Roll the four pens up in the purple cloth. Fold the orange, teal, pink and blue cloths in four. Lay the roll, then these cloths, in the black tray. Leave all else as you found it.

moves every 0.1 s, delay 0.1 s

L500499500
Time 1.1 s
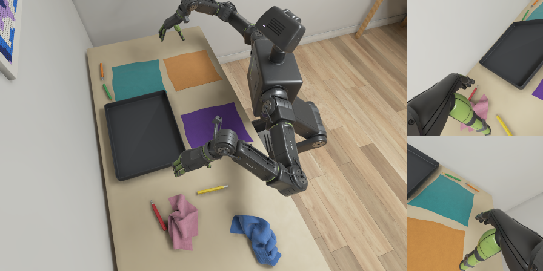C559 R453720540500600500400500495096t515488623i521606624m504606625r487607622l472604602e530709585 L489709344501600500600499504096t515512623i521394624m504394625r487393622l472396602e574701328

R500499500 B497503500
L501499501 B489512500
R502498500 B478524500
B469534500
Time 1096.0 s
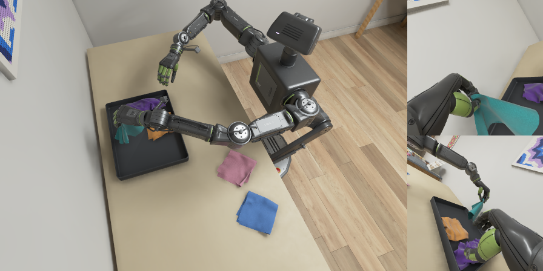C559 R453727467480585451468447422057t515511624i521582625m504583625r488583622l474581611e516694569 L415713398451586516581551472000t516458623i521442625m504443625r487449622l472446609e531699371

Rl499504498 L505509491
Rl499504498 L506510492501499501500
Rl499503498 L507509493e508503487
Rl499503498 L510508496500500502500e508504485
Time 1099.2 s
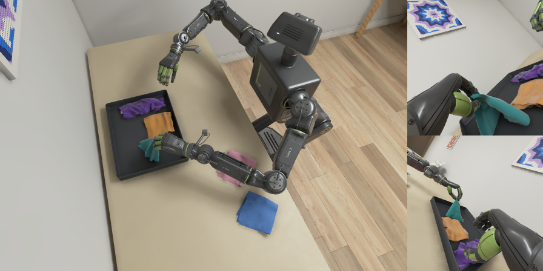C559 R453727467480585451468447422057t515511624i521582625m504583625r488583622l474582611e516694569 L450737386428566524562575479000t516458622i521442626m504443625r487449622l472446609e568733338

Rl499504498
Rl499504498
Rl499504498
Rl499503498
Rl499503498 L502499499
Rl499503498 L504499499
Rl499504498 L507499499500499500500
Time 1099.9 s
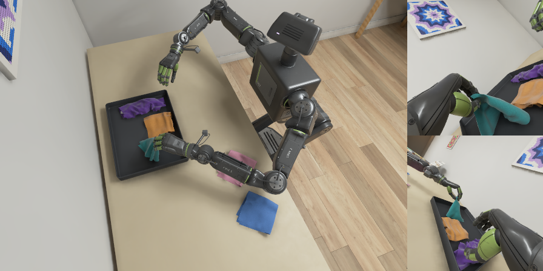C559 R453727467480585451468447421057t515511624i521582625m504583625r488583622l474581611e516694569 L450737386428566524562575479000t516458622i521442626m504443625r487449622l472446609e569733338

Rl499504498 L510500498
Rl499504498 L512501498500499500500e509501496
Rl499504498 L512501498500499500500e510501496
Rl499503498 L512502497500499499500e510504498
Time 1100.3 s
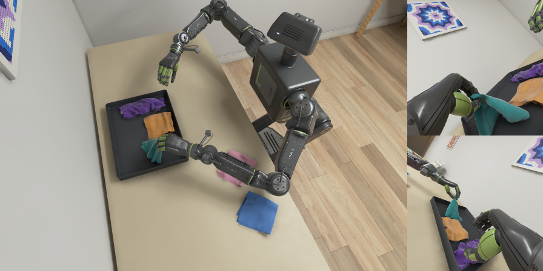C559 R453727467480585451468447422057t515511624i521582625m504583625r488583622l474582611e516695569 L454737385428566522563575480000t516458622i521442626m504443625r487449622l472446609e572734337

Rl499503498 L512503497500499499500e510505498
Rl499503498 L512503498500499499500
Rl499504498 L511503498499498499500
Rl499504498 L511503498499498498500
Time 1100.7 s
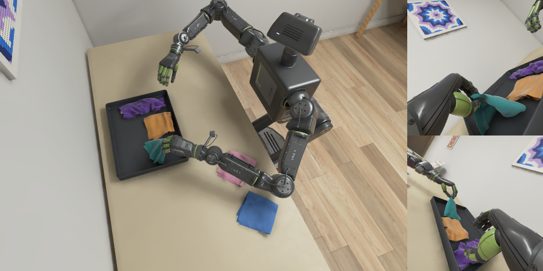C559 R453727467480585451468447422057t515511624i521582625m504583625r488583622l474581611e516695569 L459739384429567521564574481000t516458622i521442625m504443625r487449622l472446609e576736336

Rl499504498 L511505498500499497500
Rl499504498 L510506498500499497500
Rl499503498 L509506498499499497500
Rl499503498 L509506498499498496500
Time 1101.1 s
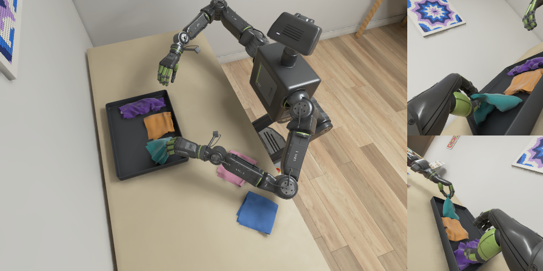C559 R453727467480585451468447422057t515511624i521582625m504583625r488583622l474582611e516695569 L463742383431570519568571482000t516458622i521442625m504443625r487449622l472446609e580737335

Rl499503498 L509506499499498495500
Rl499504498 L509506499499498495500
Rl499504498 L508507499498498495500
Rl499504498 L508508499498498494500
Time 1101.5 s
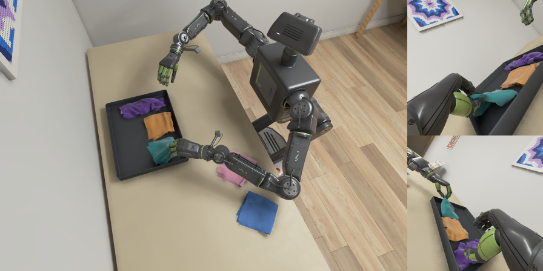C559 R453727467480585451468447421057t515511624i521582625m504583625r488583622l474581611e516695569 L467745382436575515573566483000t516458622i521442625m504443625r487449622l472446609e582737335

Rl499504498 L507508499499499493500
Rl499503498 L505508499499499493500
Rl499503498 L504508499498498493500
Rl499503498 L504508500499499493500
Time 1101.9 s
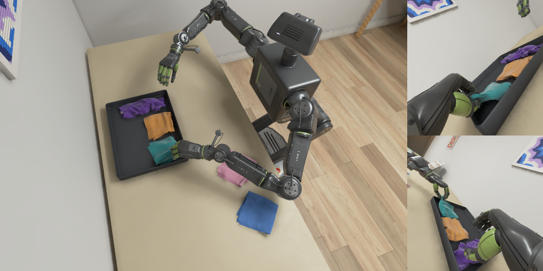C559 R453727467480585451468447421057t515511624i521582625m504583625r488583622l474581611e516695569 L470750381444582511581557483000t516458622i521442625m504443625r487449622l472446609e582735334

Rl498504498 L503507500499499494500
Rl498504498 L502504499499499496500
Rl499504498
Rl499503498 L501500500
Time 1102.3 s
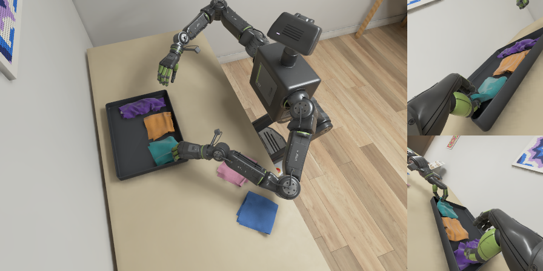C559 R453727467480585451468447421057t515511624i521582625m504583625r488583622l473582611e516695569 L470753381450586510584551483000t516458623i521442625m504443625r487449622l472446609e581734334

Rl499503498
Rl499503498
Rl499504498
Rl499504498
Rl499504498 L500499500
Rl499504498
Rl499503498
Rl499503498
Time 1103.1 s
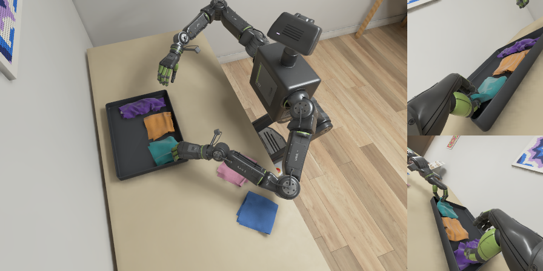C559 R453727467480585451468447421057t515511624i521582625m504583625r488583622l474581611e516695569 L470753381450586510584551483000t516458623i521442625m504443625r487449622l472446609e581734334

Rl499503498
Rl499504498
Rl499504498
Rl499504498
Rl499503498
Rl499503498
Rl499503498
Rl499504498
Rl499504498
Rl499504498
Rl499504498
Rl499503498
Rl499503498
Rl499503498
Rl499504498
Rl499504498
Rl499504498 L501500501500500498500
Rl499504498 L500501501499500495500
Rl499503498 L500501501499500493500
Rl499503498 L500500501499500493500
Rl499503498 L500499501499500496500t501492497i499508497m500504498r500499500l500499500
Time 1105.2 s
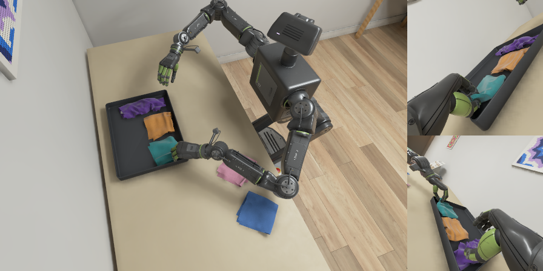C559 R453727467480585451468447421057t515511624i521582625m504583625r488583622l474582611e516695569 L470754381455589509587546483000t516458623i521442625m504443625r487449622l472446609e578732334

Rl499504498 L500499501t500501500i500503499m500500499r500494500l500495500
Rl499504498 L499498500t499508502i500497500m500496500r500492500l500492500
Rl499504498 L498497500t499509502r500492500l500492500
Rl499503498 L498497500t500512501i500492500m500493500r500491500l500493500
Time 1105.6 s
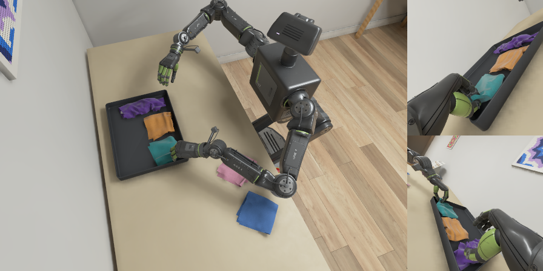C559 R453727467480585451468447421057t515511624i521582625m504583625r488583622l474582611e516695569 L470754381458591508589542482006t515462624i521442625m504441625r487442622l473440609e576731334

Rl499503498 L498498501t500505500i500497500m500497500r500496500
Rl499503498 L498498501t500506500i500495500m500495500r500494500l500494500
Rl499504498
Rl498504498 L500498500
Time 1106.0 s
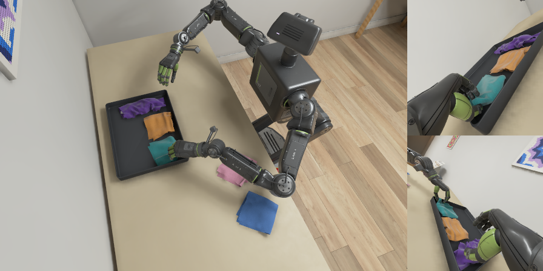C559 R453727467480585451468447421057t515511624i521582625m504583625r488583622l474581611e516695569 L468753382459591508589542482020t515471624i521436625m504436625r487435622l473433609e575731335

Rl498504498 Lt500501500
Rl499504498 L501497500
Rl499503498 L502496499i500499500
Rl499503498 L503493499500500499500
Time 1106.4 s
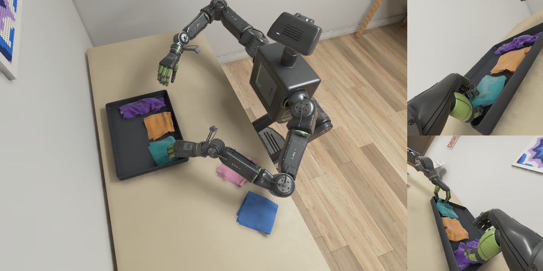C559 R453727467480585451468447422057t515511624i521582625m504583625r488583622l474582611e516695569 L468752382458591508589542482024t515473624i521434625m504434625r487433622l473431609e575731335

Rl499503498 L504491499t500501500m500499500l500499500
Rl499504498 L503490500500500499500
Rl499504498 L503491500500500499500r500499500
Rl499504498 L503490500500501498500
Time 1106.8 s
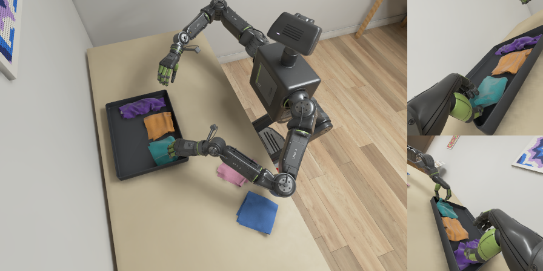C559 R453727467480585451468447422057t515511624i521582625m504583625r488583622l474581611e516695569 L469749381460591508590541483025t515473624i521433625m504433625r487433622l473431609e575729334

Rl499503498 L502489500499500498500t500503500i500497500m500497500r500497500l500497500
Rl499503498 L502487501499499498500
Rl499503498 L503484502500498497500t500504500i500496500m500497500r500497500l500496500
Rl499504498 L503481501500498496500t500504500i500496500m500496500r500496500l500496500e492486500
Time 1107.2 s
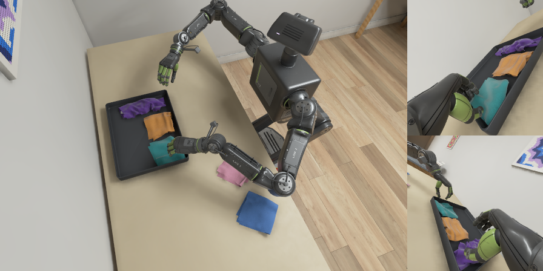C559 R453727467480585451468447422057t515511624i521582625m504583625r488583622l474581611e516695569 L470745382463593507591538483030t515476624i521431625m504430625r487430622l473428609e574726334

Rl499504498 L502481502499498495500
Rl499504498 L501484501499497496500t500503500i500497500m500496500r500496500l500497500
Rl499504498 L501489501500498497500m500498500
Rl499503498 L501493500
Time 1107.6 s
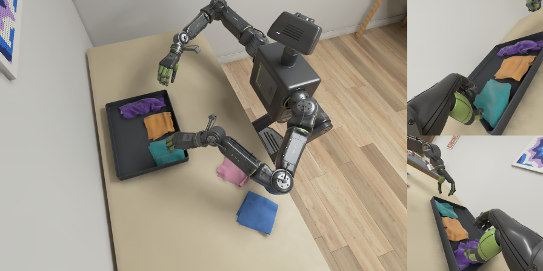C559 R453727467480585451468447421057t515511624i521582625m504583625r488583622l474582611e516694569 L471738382469595504594532486038t514480624i521427625m504426625r487426622l473424609e570721334

Rl499503498
Rl499503498
Rl499504498
Rl499504498 L501499500
Rl499504498 B498502500
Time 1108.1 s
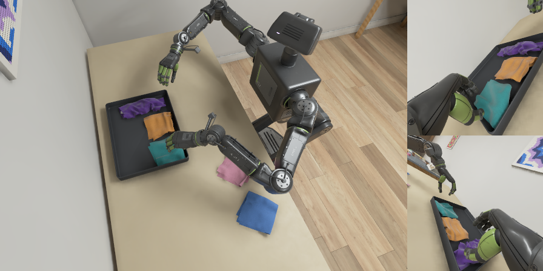C559 R453727467480585451468447421057t515511624i521582625m504583625r488583622l474581611e516694569 L471737382469595505594531486039t514480624i521426625m504426625r487425622l473423609e569720334

Rl499504498 B494508500
Rl499503498 B488515500
Rl499503498 L504498498500499500500 B482521500
Rl499503498 B477527500
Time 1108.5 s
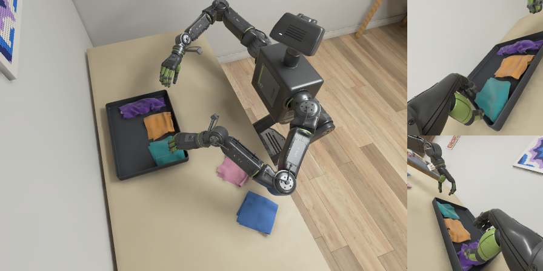C559 R459728464480585451468447422057t515511624i521582625m504583625r488583622l474581611e523694566 L477737379470595504594530486039t514480624i521426625m504426625r487425622l473423609e576720330

Rl499504498 B473533500
Rl499504498 B469538500
Rl499504498 B465542501
Rl499503498 B462546501
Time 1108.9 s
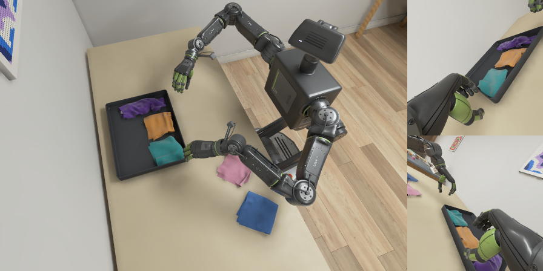C559 R475727455480585451468447422057t515511624i521582625m504583625r488583622l474582611e535694558 L492737370470595504594530487039t514480624i521426625m504426625r487425622l473423609e588720323

Rl499503498 B460550500
Rl499503498 B458552500
Rl499504498 B456553500
Rl499504498 B455554501
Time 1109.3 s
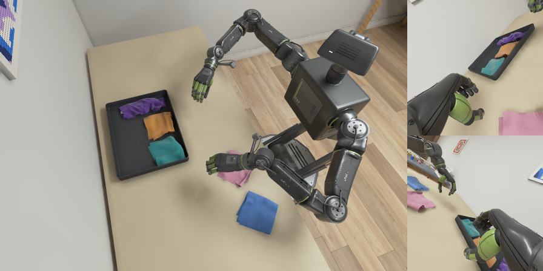C559 R499727440480585451468447421057t515511624i521582625m504583625r488583622l474581611e559694544 L517737355470595504594531487039t514480624i521426625m504426625r487425622l473423609e612720309

Rl499504498 B455555500
Rl499504498 B456554500
Rl499503498 B458551500
Rl499503498 B460548501
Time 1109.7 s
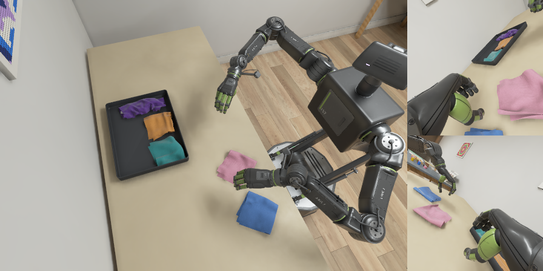C559 R526727424480585451468447421057t515511624i521582625m504583625r488583622l474582611e585694529 L544737339470595504594531487039t514480624i521426625m504426625r487425622l473423609e638720294

Rl499503498 B462546501
Rl499504498 B466542500
Rl498504498 B470537500
Rl498504498 B474532500
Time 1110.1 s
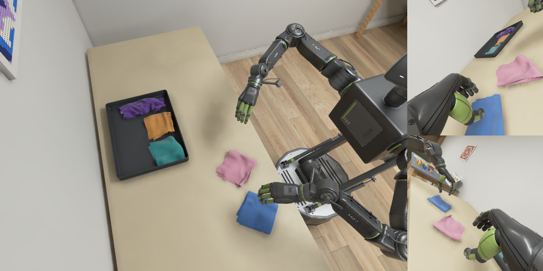C559 R550727410480585451468447421057t515511624i521582625m504583625r488583622l474581611e612694513 L567737325469595504594531487039t514480624i521426625m504426625r487425622l473423609e665720278

Rl499504498 B478526500
Rl499503498 B483520500
Rl499503498 B488514500
Rl499503498 B494507500
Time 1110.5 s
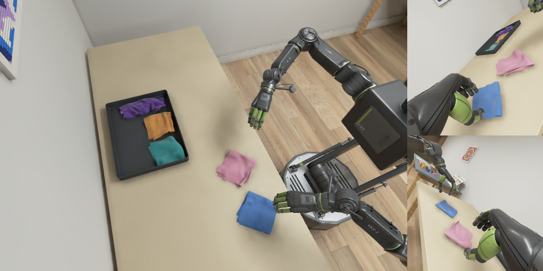C559 R560727404480585451468447421057t515511624i521582625m504583625r488583622l474582611e621694507 L577737319469595504594531487039t514480624i521426625m504426625r487425622l473423609e674720273

Rl499504498
Rl499504498
Rl499504498
Rl499503498
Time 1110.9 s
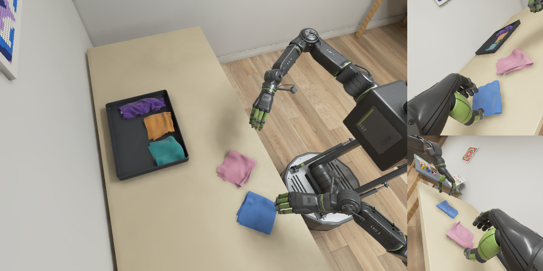C559 R560727404480585451468447421057t515511624i521582625m504583625r488583622l474582611e623694506 L578737319470595504594530487039t514480624i521426625m504426625r487425622l473423609e676720272

Rl499503498
Rl499503498
Rl499504498
Rl499504498
Rl499504498
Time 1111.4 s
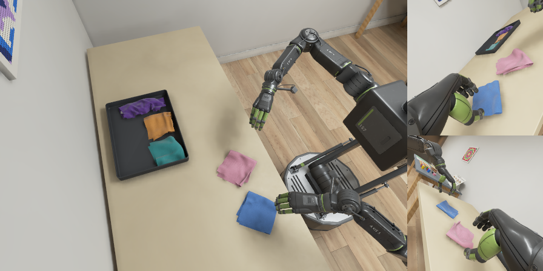C559 R560727404480585451468447421057t515511624i521582625m504583625r488583622l474582611e623694506 L578737319470595504594531487039t514480624i521426625m504426625r487425622l473423609e676720272

Rl499504498
Rl499503498
R500497498499500501500l499503498
R499494495497500502500l499503498
R497491492495501503500l499504498
R495488489494502503500l499504498
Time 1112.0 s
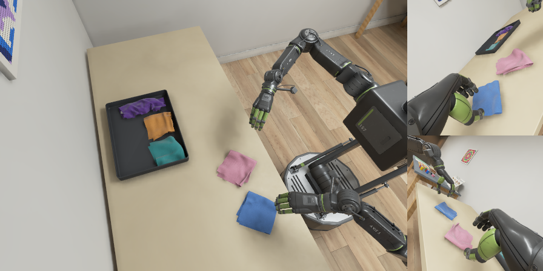C559 R560726402478583449469444423057t515511624i521582625m504583625r488583622l474581611e622695506 L578737319470595504594531487039t514480624i521426625m504426625r487425622l473423609e676720272

R493485487493503504500l499504498e494496494
R490482487491504505500l499503498e494496494
R487482487491506506500l499503498e492498492
R484483487491509506500l499503498
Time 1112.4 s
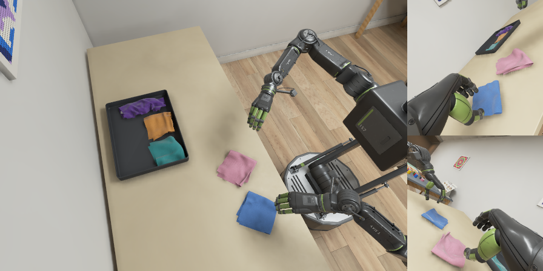C559 R555719397470575441469434432057t515511624i521582625m504583625r488583622l474581611e620694504 L578737319470595504594531487039t514480624i521426625m504426625r487425622l473423609e676720272

R481485488492512505500l499504498
R479489491494514504500l499504498e490499490
R477494494497516502500l499504498e489501489
R476503498501517500500l499504498e489503489
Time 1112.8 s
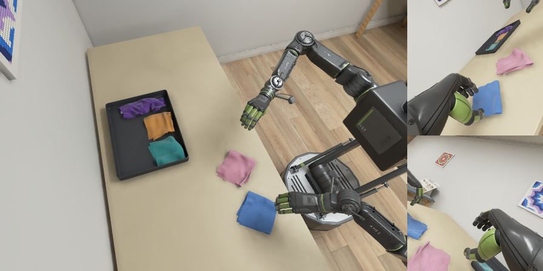C559 R545714392455566440463425445057t515511624i521582625m504583625r488583622l474581611e616693500 L578737319470595504594531487039t514480624i521426625m504426625r487425622l473423609e676720272

R477512501504518498500l499503498e488503487
R480519503508518495500l499503498e488505487
R485524505512517493500l499503498e487505484
R490529506516514491500l499504498e488506485
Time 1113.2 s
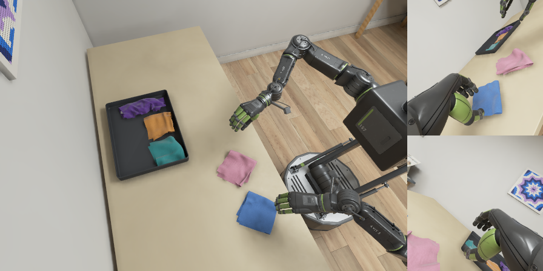C559 R535720393445573460445432452057t515511624i521582625m504583625r488583622l474581611e610695494 L578737319470595504594531487039t514480624i521426625m504426625r487425622l473423609e676720272

R495530506518510489500l499504498e488507484
R501530505520506486500l499504498e488507483
R508528503520501485500l499504498e489510484
R513524499517496484500l499503498e490513485
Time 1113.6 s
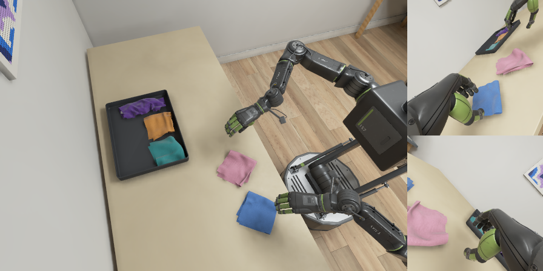C559 R535736397459591492427462443057t515511624i521582625m504583625r488583622l474582611e604699486 L578737319470595504594531487039t514480624i521426625m504426625r487425622l473423609e676720272

R514518496514491485500l499503498e491512485
R514510494511488486500l499503498e493512488
R513504492507487488500l499504498e493512488
R511499491503486490500l499504498e495510490
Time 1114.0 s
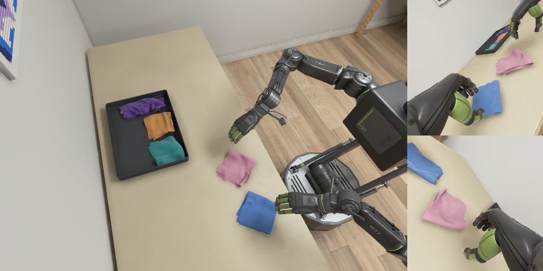C559 R541742395479598502431486429057t515511624i521582625m504583625r488583622l474581611e602703482 L578737319470595504594531487039t514480624i521426625m504426625r487425622l473423609e676720272

R510497491500486491500l499504498e496512491
R510495491499486493500l499503498e497513492
R509496492498487494500l499503498e497511492
R507495494497489495500l498503498e498508494
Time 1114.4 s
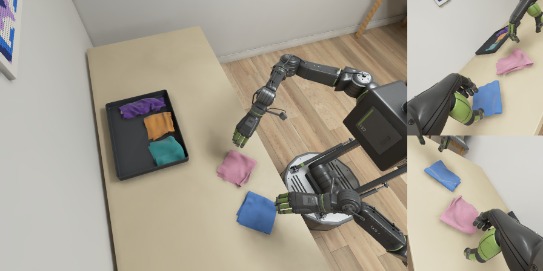C559 R545741391491600499446494416057t515511624i521582625m504583625r488583622l474581611e600708478 L578737319470595504594531487039t514480624i521426625m504426625r487425622l473423609e676720272

R506496496497491496500l498504498
R505495496497493498500l499504498
R504497497498495499500l499504498
Rl499504498
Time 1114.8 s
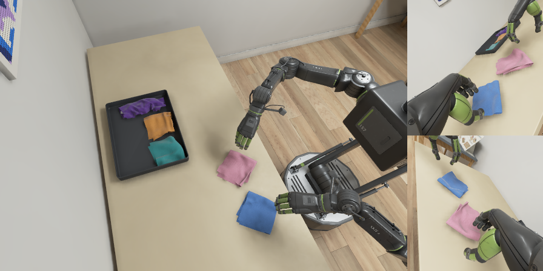C559 R548740388496600494457493410057t515511624i521582625m504583625r488583622l474581611e599711476 L578737319470595504594531487039t514480624i521426625m504426625r487425622l473423609e676720272

Rl499503498
Rl499503498
Rl499503498
Rl499504498
Rl499504498 L501499501500499500500t501501500i500499500m500499500l500499500
Rl499504498 L500499502500496499500
Rl499504498 L498500504500493498500t500502500i500498500m500498500r500499500l500498500
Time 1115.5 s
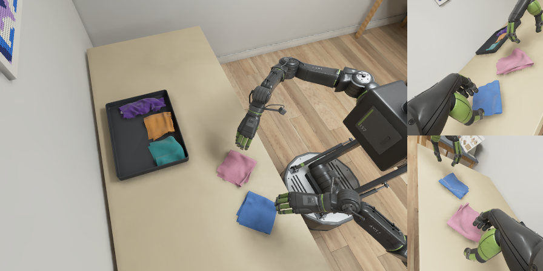C559 R548740388497600494457493410057t515511624i521582625m504583625r488583622l474582611e599711476 L578737319470595504595530488040t515481624i521426625m504425625r487425622l473423609e676720272

R500499499501500499500l499503498 L496500506500489497500m500499500
R500500499l499503498 L495500507501486497500t500502500i500498500m500498500r500498500l500498500
R501501499l499503498 L495501507501486497500m500499500
R501501500501500500500l499504498 L495502507501486496500t500502500i500498500m500498500r500498500l500498500
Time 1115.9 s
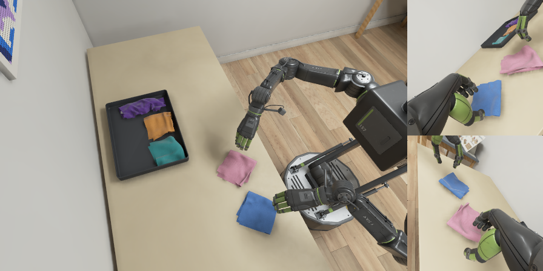C559 R548740388498600495457494410057t515511624i521582625m504583625r488583622l474581611e599711475 L576738322474597499596526508044t515483624i521423625m504423625r487423622l473421609e668720276

R500501499l499504498 L496502507500486496500
R500501499501500500500l499504498 L496503507500486496500t500502500i500498500m500498500r500498500l500498500
R500502499501500499500l499503498 L495504507501486496500t500502500
R500503498l499503498 L495504506502486496500t500502500i500498500m500498500r500498500l500498500
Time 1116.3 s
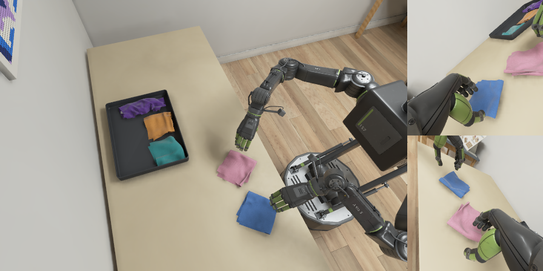C559 R547741388498600496457496410057t515511624i521582625m504583625r488583622l474582611e598711474 L574739324480598495594520526048t515484624i521422625m504421625r487422622l473419609e662720281

R500503498501500500500l499503498 L495504506501486496500m500499500l500499500
R500503498501500500500l499504498 L495505506501486497500t500502500m500499500r500498500l500499500
R500503498501500499500l499504498 L495505507502486497500m500499500
R500505497502500499500l499504498 L495506506502486496500i500499500l500499500
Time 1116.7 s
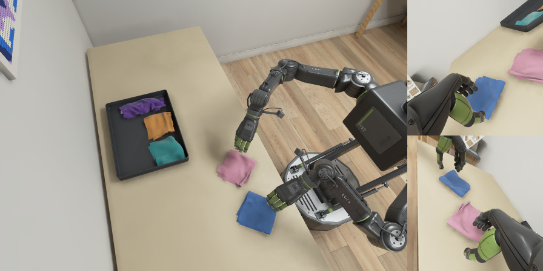C559 R547743387499600497457497410057t515511624i521582625m504583625r488583622l474581611e598711473 L572742327486599494588515546051t515486624i521420625m504420625r487420622l473418609e654720288

R500505497l499504498 L495506506502486496500m500499500r500499500e484495517
R500504497501500500500l499503498 L495507506502486496500t500501500i500499500m500499500r500499500l500499500e485497518
R500504497501500500500l499503498 L495507506502486496500
R500505497502500499500l499503498 L495508506502487496500t500501500i500499500m500499500r500499500l500499500
